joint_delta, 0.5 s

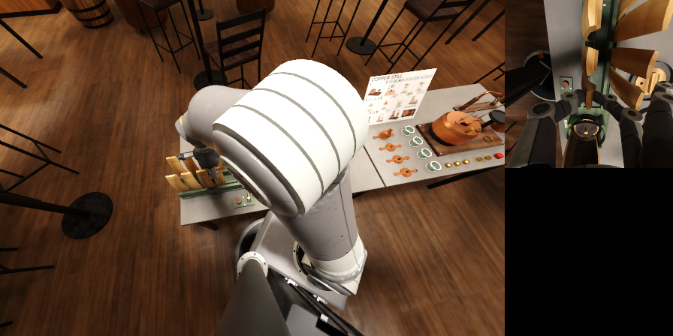R joints -87 25 -14 113 -4 51 15, 188 473 252, -1 -1 -100, 78 62 -1, 9, tips 0 -18 175, 30 117 164, 0 15 177, -30 119 162. Torso joints 831. Base. Camera -7 186 917, 37 20 -91, 47 -88 0

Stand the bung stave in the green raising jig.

R475435469489453586486491t500514494i500488508m500480491r500491507 B500500500
